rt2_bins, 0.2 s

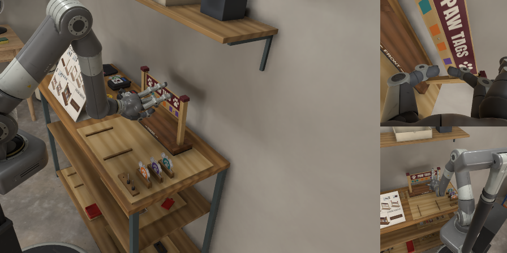R 636 -211 204, 86 -41 -30, 7 -49 87, 16, tips 0 -21 157, 30 124 157, 0 18 160, -30 124 157. Base. Camera -377 -842 937, 75 33 -57, 47 -88 10

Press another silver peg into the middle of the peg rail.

0 110 118 128 176 140 112 227 128 128 128 128 128 128 128 128 128 128 128 128 128 128 128
